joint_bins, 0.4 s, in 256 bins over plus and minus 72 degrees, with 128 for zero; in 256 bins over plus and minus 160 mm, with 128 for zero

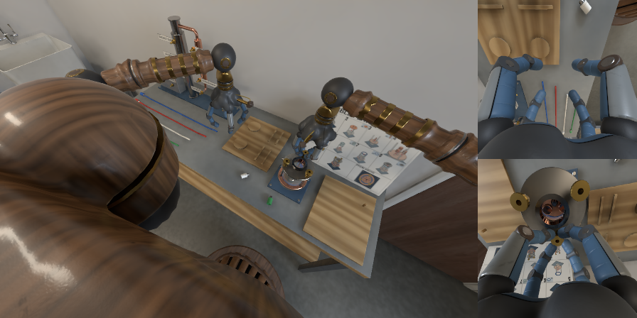R joints 15 83 -89 98 83 -92 43, 616 94 1022, 0 0 -100, 76 65 0, 19, tips 0 -20 178, 19 -5 177, 7 19 178, -20 5 178. L joints 82 84 -89 121 85 -94 89, 534 449 1048, 0 0 -100, -64 -76 0, 84, tips 0 52 179, 52 0 179, 0 -52 179, -52 0 179. Torso joints 376. Camera 94 48 1609, 45 35 -82, 61 -79 0

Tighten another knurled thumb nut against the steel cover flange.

128 126 130 128 127 126 170 5 128 127 129 128 129 129 126 128 128 129 127 128 128 128 128 128 128 128 128 110 128 128 128 128 128 128 128 128 128 128 128 128 128
